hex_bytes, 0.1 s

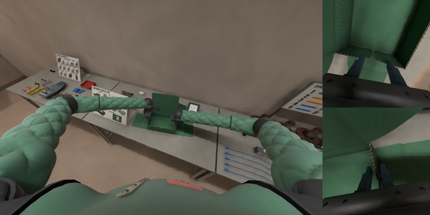R 149 879 560, 6 94 33, 99 0 -17, 22. L -111 850 576, -1 100 0, -17 -1 -99, 56. Base. Head 0 50. Camera 938, 0 77 64, 100 0 0

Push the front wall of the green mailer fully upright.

78080785F800800800CD58008008008008008007CE800800800800800
